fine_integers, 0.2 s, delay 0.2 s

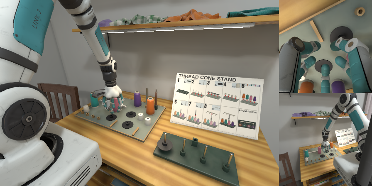R 513 137 93, 0 -1 -100, 98 18 0, 42, tips 0 -29 147, 27 -9 147, 17 23 146, -17 24 146, -27 -9 146. Base. Camera 11 -301 490, 80 43 -42, 46 -89 -3
51299,13730,9342,20094,24084,-89,4228,0,-2897,14695,2727,-872,14683,1717,2340,14628,-1719,2387,14645,-2749,-918,14618,0,0,0

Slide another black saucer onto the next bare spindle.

52498,18271,8572,19717,24387,-23,4258,0,-2892,14633,2741,-867,14679,1745,2403,14624,-1779,2469,14636,-2795,-945,14620,-6,-6,-1
